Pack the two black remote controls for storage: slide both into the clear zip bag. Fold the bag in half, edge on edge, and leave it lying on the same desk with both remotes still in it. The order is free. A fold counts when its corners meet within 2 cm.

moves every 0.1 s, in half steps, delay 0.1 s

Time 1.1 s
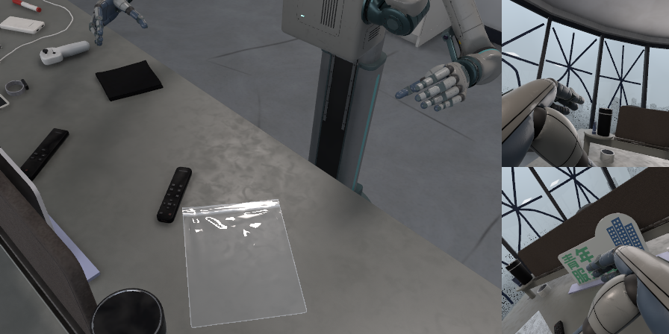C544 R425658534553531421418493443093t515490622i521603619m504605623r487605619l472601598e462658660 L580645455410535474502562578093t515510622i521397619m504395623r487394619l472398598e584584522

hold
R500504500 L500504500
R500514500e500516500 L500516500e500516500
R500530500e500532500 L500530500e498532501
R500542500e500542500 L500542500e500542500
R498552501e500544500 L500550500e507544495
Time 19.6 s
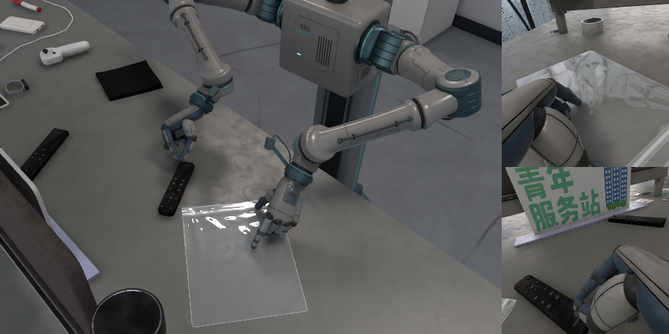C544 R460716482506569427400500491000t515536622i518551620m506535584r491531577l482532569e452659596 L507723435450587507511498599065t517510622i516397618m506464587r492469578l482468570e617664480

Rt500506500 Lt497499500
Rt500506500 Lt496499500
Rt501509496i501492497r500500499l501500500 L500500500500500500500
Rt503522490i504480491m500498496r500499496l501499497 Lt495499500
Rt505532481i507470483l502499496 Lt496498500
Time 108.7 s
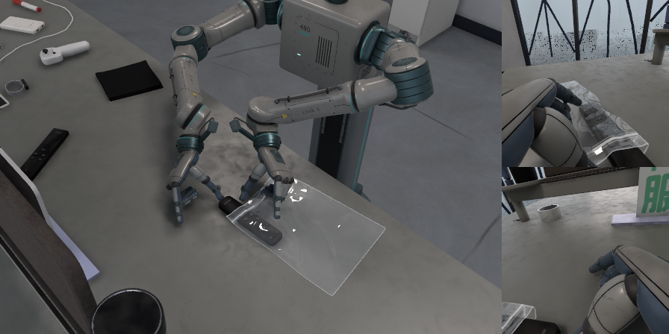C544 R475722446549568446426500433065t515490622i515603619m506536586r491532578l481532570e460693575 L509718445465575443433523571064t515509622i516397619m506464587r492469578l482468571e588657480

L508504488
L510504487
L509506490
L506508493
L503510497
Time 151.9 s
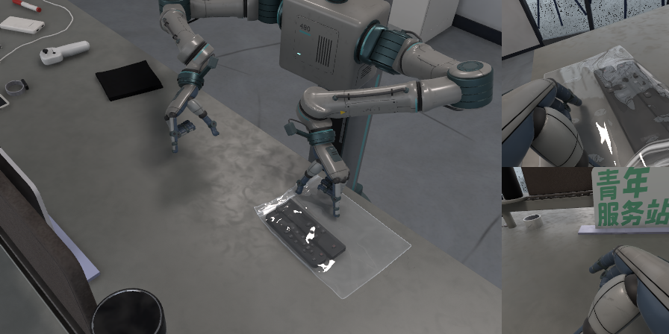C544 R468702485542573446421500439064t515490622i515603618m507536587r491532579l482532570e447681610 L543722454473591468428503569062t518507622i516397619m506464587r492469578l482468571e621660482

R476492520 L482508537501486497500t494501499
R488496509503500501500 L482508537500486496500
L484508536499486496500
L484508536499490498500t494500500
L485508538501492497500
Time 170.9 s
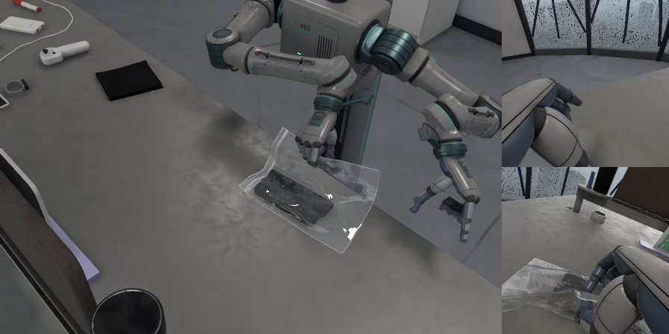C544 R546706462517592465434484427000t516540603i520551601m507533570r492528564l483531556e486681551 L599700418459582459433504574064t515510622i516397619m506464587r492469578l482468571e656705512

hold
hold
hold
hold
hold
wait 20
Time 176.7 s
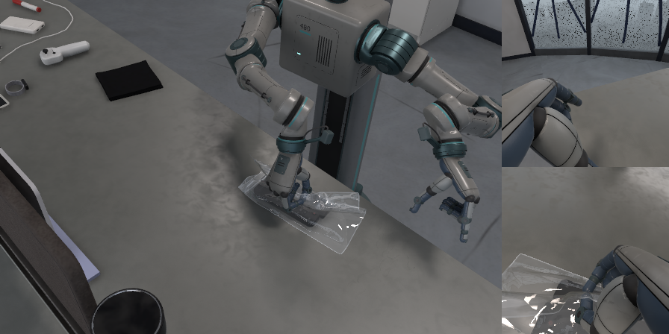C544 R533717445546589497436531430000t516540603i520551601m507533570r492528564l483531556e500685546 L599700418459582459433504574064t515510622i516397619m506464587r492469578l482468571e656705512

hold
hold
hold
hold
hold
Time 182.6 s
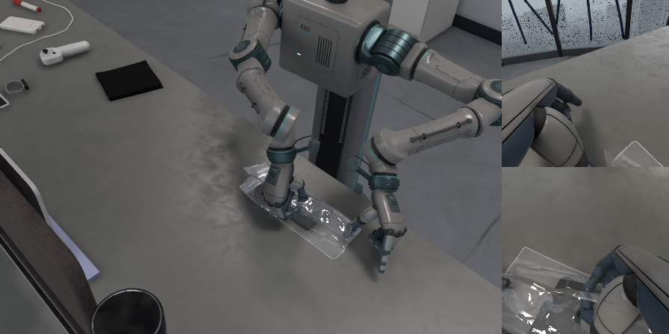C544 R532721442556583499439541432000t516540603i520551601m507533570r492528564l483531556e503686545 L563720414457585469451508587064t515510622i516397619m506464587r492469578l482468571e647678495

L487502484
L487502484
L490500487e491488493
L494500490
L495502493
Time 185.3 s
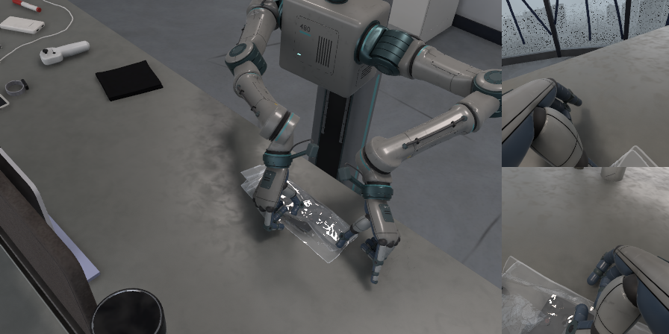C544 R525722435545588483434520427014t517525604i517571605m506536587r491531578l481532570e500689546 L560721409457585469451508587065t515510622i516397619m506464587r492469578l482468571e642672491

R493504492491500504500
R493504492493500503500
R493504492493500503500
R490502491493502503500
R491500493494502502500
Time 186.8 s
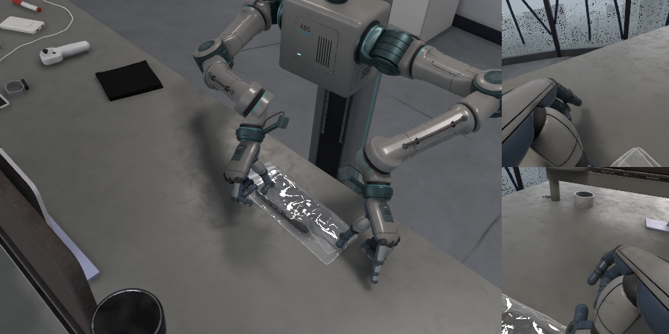C544 R505711446540584463429504430014t517525604i517571605m506536587r491531578l481532570e474694561 L560721409457585469451508587065t515510622i516397619m506464587r492469578l482468571e643672491

R440486554494506500500e447518556
R449490546494506500500
R466494533
R478496520498502501500
R489498511
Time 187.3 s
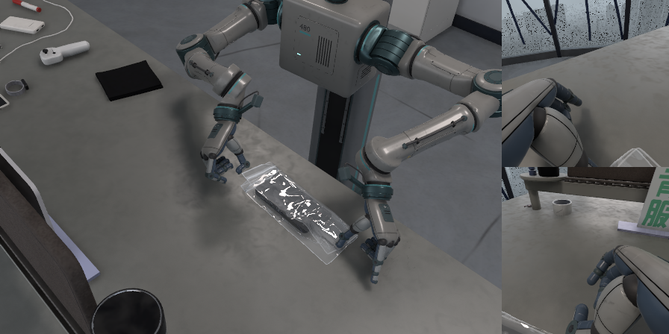C544 R493708456538582457426500433014t517525604i517571605m506536587r491531578l481532570e463697572 L560721409457585469451508587065t515510622i516397619m506464587r492469578l482468571e642672491

R497500503
hold
hold
R506504504501500502500
R511508511498500507500
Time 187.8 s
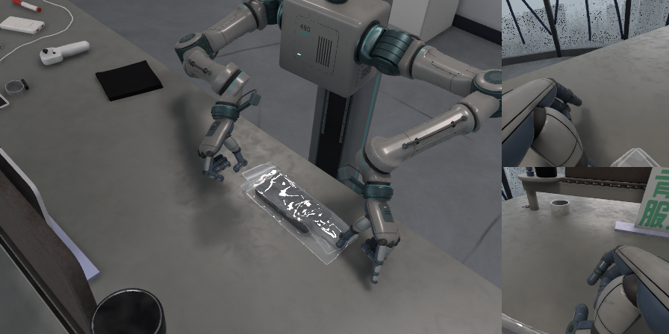C544 R493709457538582457426500433014t517525604i517571605m506536587r491531578l481532570e463697573 L560721409457585469451508587065t515510622i516397619m506464587r492469578l482468571e642672491

R517516517498500512500
R525524520498500516500
R528530521498500516500
R525534520497502514500e498512507
R515536511499502509500e502518506
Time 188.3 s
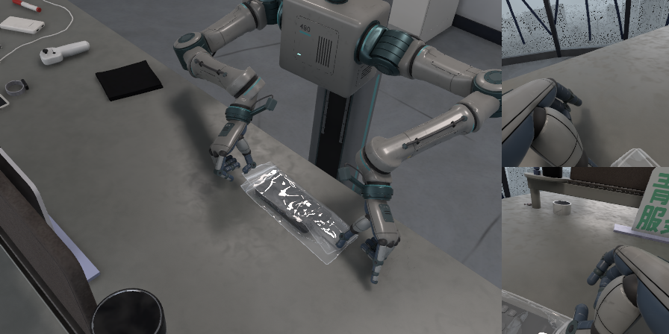C544 R498715462527585455426488434014t517525604i517571605m506536587r491531578l481532570e462699575 L560721409457585469451508587065t515510622i516397619m506464587r492469578l482468571e642672491

R508532503500500504500
R502530499
R499528498
R497522497
R498516494
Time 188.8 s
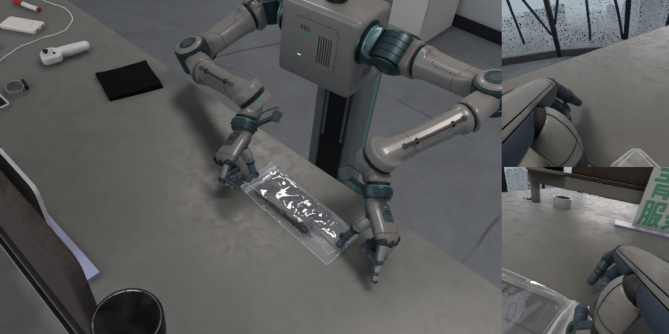C544 R499723463525586455426487434014t517525604i517571605m506536587r491531578l481532570e462702576 L560721409457585469451508587065t515510622i516397619m506464587r492469578l482468571e642672491

R499512496
R499508498
hold
hold
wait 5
R500496500 L500496500
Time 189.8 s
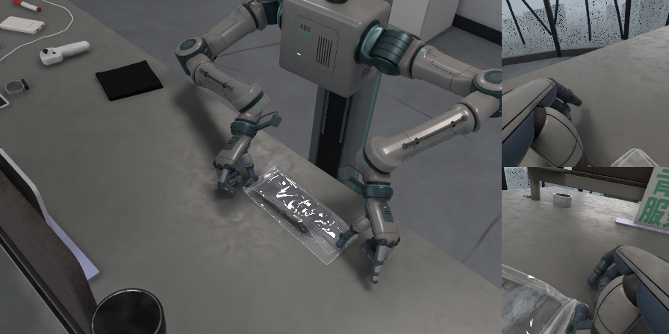C544 R499725462525586455426487434014t517525604i517571605m506536587r491531578l481532570e463703576 L560721409457585469451508587065t515510622i516397619m506464587r492469578l482468571e642672491

R500492500 L500494500
R498488501 L500488500
R499484503 L500484500
R496478506497500499500 L500478500
R493474509497500497500e493500509 L503472501499502503500
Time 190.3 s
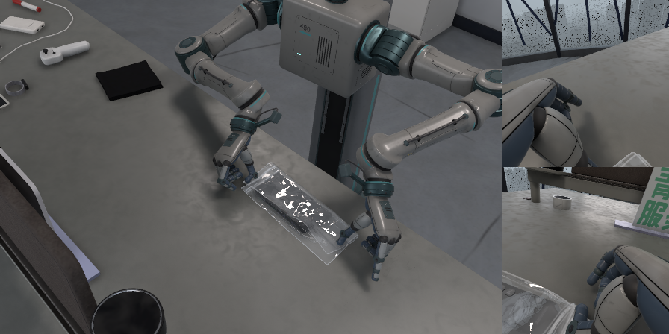C544 R498721462525585454426486434014t517525604i517571605m506536587r491531578l481532570e462701576 L560717409457585469451507587065t515510622i516397619m506464587r492469578l482468571e643672492

R488472513493498494500e488506520 L504468500
R484472519493498492500e484508530 L504466500497500503500
R478474521490498491500 L504466499498500505500
R480478521491498493500 L504472500498500505500
R487484516493498494500 L504480500
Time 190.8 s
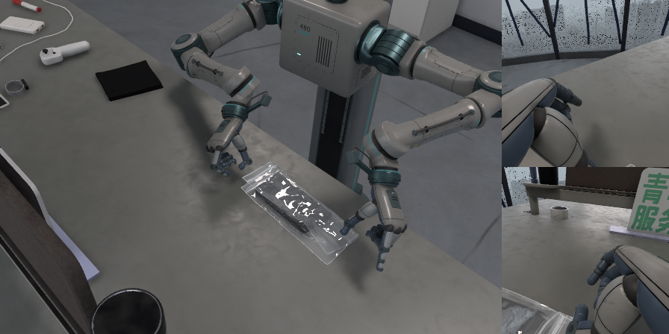C544 R494714467531580448426486434014t517525604i517571605m506536587r491531578l481532570e458703583 L561709409453582467452507587065t515510622i516397619m506464587r492469578l482468571e645675494

R491490510496498495500 L504488499
R495496504 L502494499
R498498501 L500498500
hold
hold
hold
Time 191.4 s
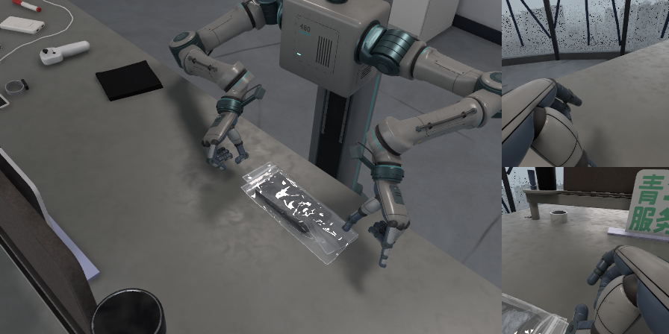C544 R493712468533578447426487434014t517525604i517571605m506536587r491531578l481532570e457704586 L561707409453582467452507587065t515510622i516397619m506464587r492469578l482468571e646675494

Rt501498503i499504505
Rt501489511i498514512
Rt500477517i498525514
Rt497471514i499527508
Rt498476507
Rt500487501i501509498
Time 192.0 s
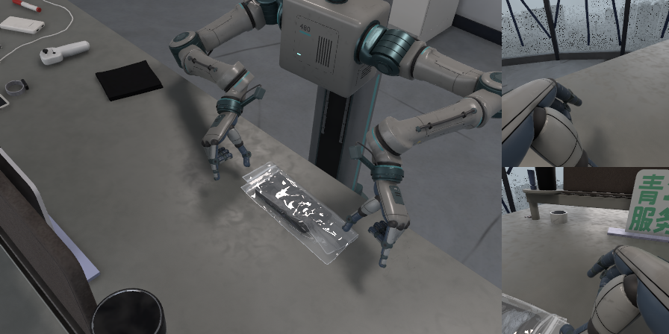C544 R493712468533578447426487434057t516496622i515601619m506536587r491531578l481532570e457704586 L561707409453582467452507587065t515510622i516397619m506464587r492469578l482468571e646675494

Rt502494500i501503499
Rt500497500
Rt498507500i500495502
R501500502499498503500t498512500i499489503
R503500503496494506500
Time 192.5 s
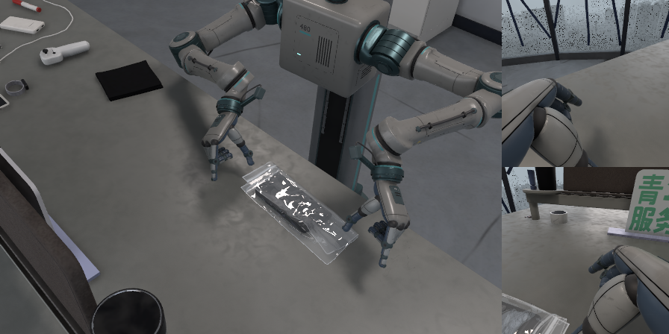C544 R493712469533578447427486433056t515497622i516599620m506536587r491531578l481532570e457704586 L561707409453582467452507587065t515510622i516397619m506464587r492469578l482468571e646675494

R504500505496488512500t500511500i500491502
R503500507494484517500t500511500i500493502
R506498509493480520500t500510500i500494501
R506498509492476524500t500508500i500492501
R506498509491474525500t500506500i500487501e493504520
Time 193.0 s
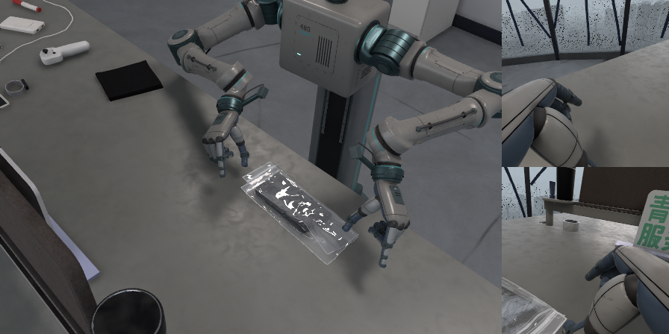C544 R494712470528581448442470424034t515512622i515586623m506536587r491531578l481532570e455703590 L561707409453582467452507587065t515510622i516397619m506464587r492469578l482468571e646675494

R506498510491474525500i500484501e494506522
R506498510491474525500t500504500
R506498510491474525500t500504500i500495500
R509498512491474525500t500506500i500498500
R506498510491474525500t500507500
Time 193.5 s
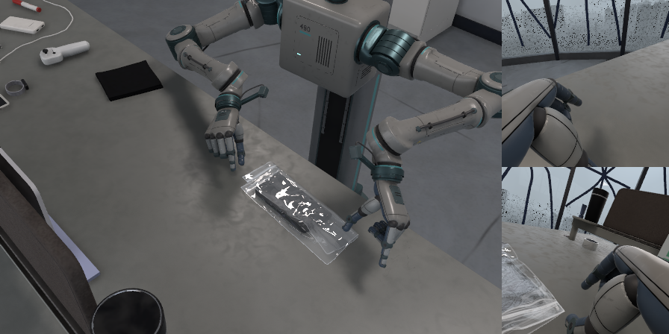C544 R496711473521582446472452417020t515519622i515571623m506536587r491531578l481532570e453703596 L561707409453582467452507587065t515510622i516397619m506464587r492469578l482468571e646675494

R506498510492474524500t500500499i500494499m500500499l501500500
R506498510492476524500t501511497i502484497m500499497r500499497l501500498
R506498510491476525500t500503500i500501500m500501500r499500500l501500500e493490516
R506498510490474523500r500500501
R506500509490470519500t499498501r500500501
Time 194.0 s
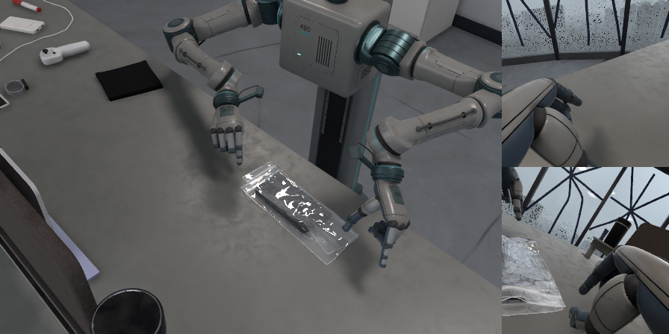C544 R497711476514581444504443418011t516526622i516567623m506536586r491531578l482532570e450699600 L561707409453582467452507587065t515510622i516397619m506464587r492469578l482468571e646675494

R506502504491470514500e487454511
R505506502490468506500e488440507
R506506500490468502500e490414497
R516504498492472497500e499382481 Le501500502
R507502497494482496500e514356471
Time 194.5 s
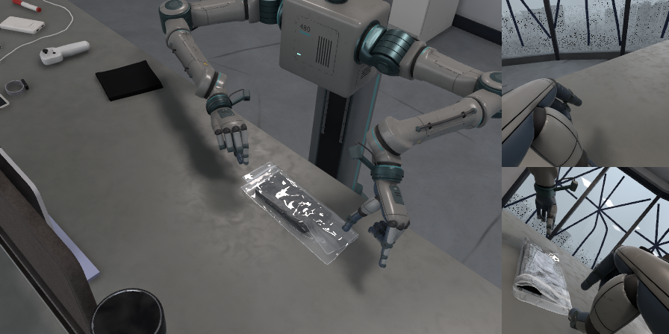C544 R500712477524578442529437428013t515525622i515570623m506537587r491531578l482532570e448686602 L561707409453582467452507587065t515510622i516397619m506464587r492469578l482468571e646675494

R485498495495494498500e523378476
R484498498496494500500e520422481
R496502500497490499500e515458483
R503504501499488498500
R502504499500492500500
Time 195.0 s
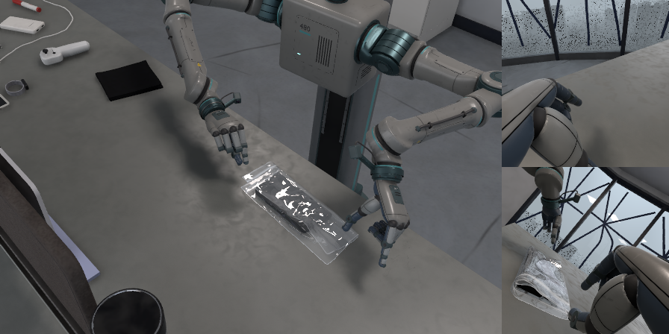C544 R499712476532574441535433434013t515525622i515570623m506537587r491531578l482532570e453660595 L561707409453582467452507587065t515510622i516397619m506464587r492469578l482468571e646674494

R502502499500496500500
hold
hold
hold
R501504497
R503508497
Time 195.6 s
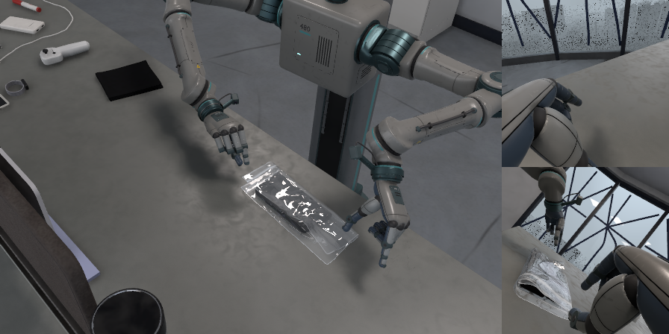C544 R499712476533574442536433435013t515525622i515570623m506537587r491531578l482532570e453659594 L561707409453582467452507587065t515510622i516397619m506464587r492469578l482468571e646675494

R503514492
R504518490
R506520487
R506520487
R506516487
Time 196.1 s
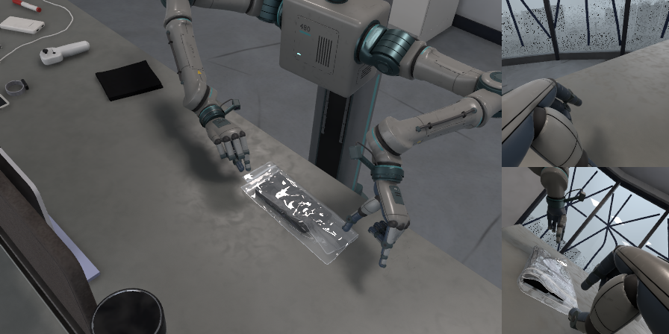C544 R500717473533574442536433435013t515525622i515570623m506537587r491531578l482532570e453663591 L561707409453582467452507587065t515510622i516397619m506464587r492469578l482468571e646674494

R506510489
R503506492
R502504495
hold
R500500500
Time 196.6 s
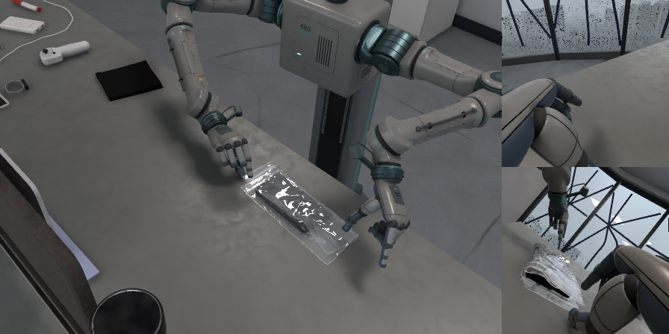C544 R502719471533574442536433435013t515525622i515570623m506537587r491531578l482532570e454665588 L561707409453582467452507587065t515510622i516397619m506464587r492469578l482468571e646674494

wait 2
R501500497
R503500497
R504500494
R505500491
R509500490
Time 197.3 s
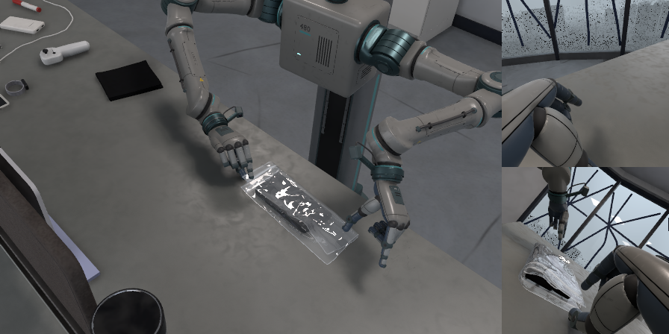C544 R502719470533574442536433435013t515525622i515570623m506537587r491531578l482532570e454665587 L561707409453582467452507587065t515510622i516397619m506464587r492469578l482468571e646674494

R509500490t500505500i500495499
R506500493
R504502494t500505500i500496500
Rt500504500i500500501
Rt500504500
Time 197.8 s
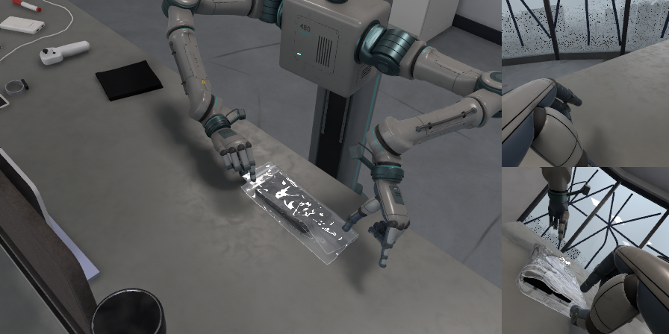C544 R504719468533574442536433435006t515530622i515566623m506537587r491531578l482532570e455666585 L561707409453582467452507587065t515510622i516397619m506464587r492469578l482468571e646674494

Rt500504500i500497500
Rt500504500i501495499
Rt500504500
Rt500504500
Ri500502500
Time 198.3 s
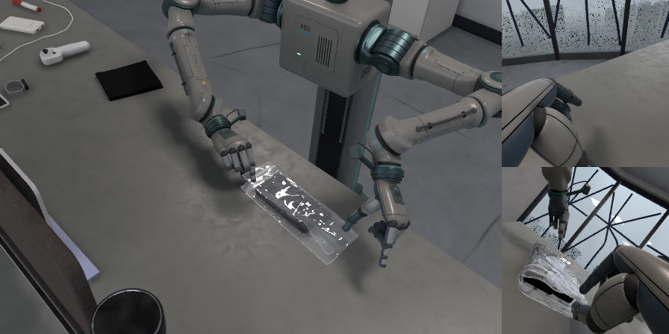C544 R504719468533574442536433435000t515536622i516561622m506537587r491531578l482532570e455666585 L561707409453582467452507587065t515510622i516397619m506464587r492469578l482468571e646674494

Rt500504500i499504501
Rt500504500
hold
Rt499504500i500498500
Rt499504500i500496500m500499500
Rt500505499i501495499
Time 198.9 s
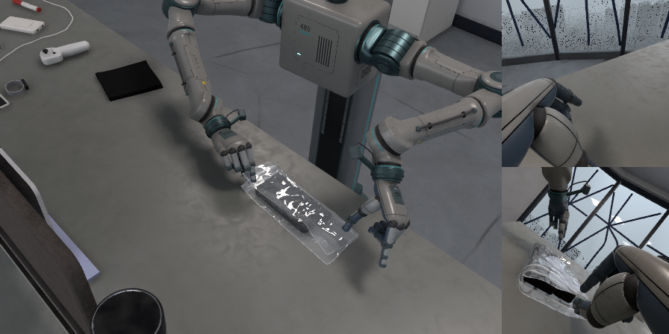C544 R504719468533574442536433435000t515540623i516564623m506537587r491531578l482532570e455666585 L561707409453582467452507587065t515510622i516397619m506464587r492469578l482468571e646674494

Rt500506499i501495499
hold
Ri499503500
Rt499506499i499504501
Rt499507499i499504501
Rt499502499i500503501
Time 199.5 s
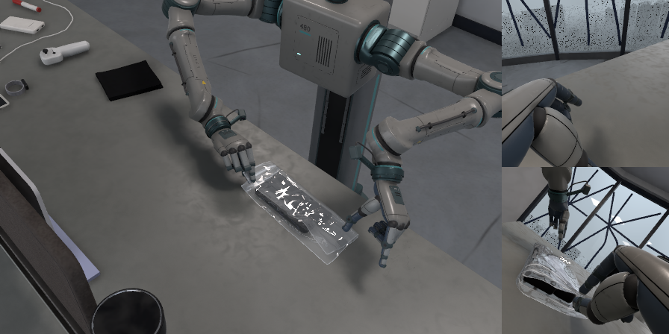C544 R504719468533574442536433435000t516541624i516563622m506538588r491531578l482532570e455666585 L561707409453582467452507587065t515510622i516397619m506464587r492469578l482468571e646674494

Rt499502498i500498500
Rt499491498i500499500
Rt499488498i500502500
hold
Rt500494500
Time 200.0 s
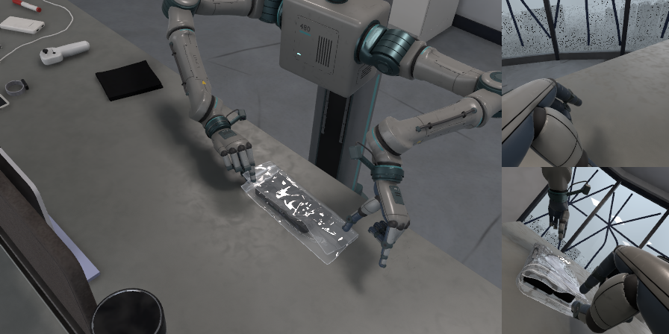C544 R504719468533574442536433435004t515531622i516565623m506536587r491531578l482532570e455666585 L561707409453582467452507587065t515510622i516397619m506464587r492469578l482468571e646674494

hold
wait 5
R500498500
R499496503
R497496503
R497494503
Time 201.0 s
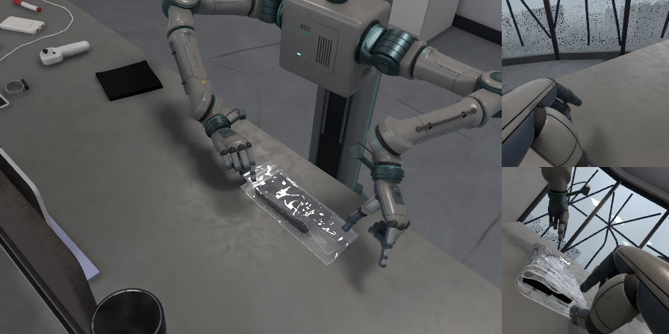C544 R504719468533574442536433435007t515529622i516566623m506536587r491531578l482532570e454666586 L561707409453582467452507587065t515510622i516397619m506464587r492469578l482468571e646674494

R497492503
R498492501
R500492500
hold
hold
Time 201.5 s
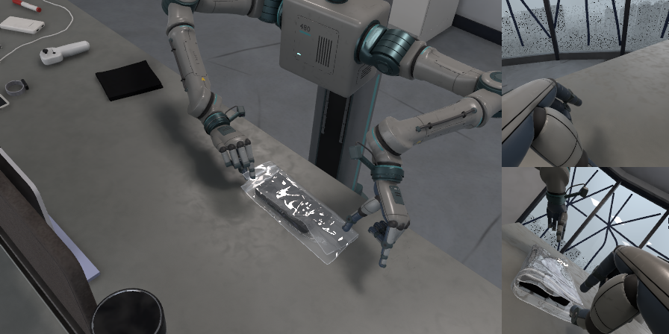C544 R503717469533574442536433435007t515529622i516566623m506536587r491531578l482532570e455664587 L561707409453582467452507587065t515510622i516397619m506464587r492469578l482468571e646674494

hold
Rt500506500i500495499
R498502501
R497504503t500506500
R497504503t500505500i500501500
R499504503t500504500i500503501
R499504503t500504500i499508501
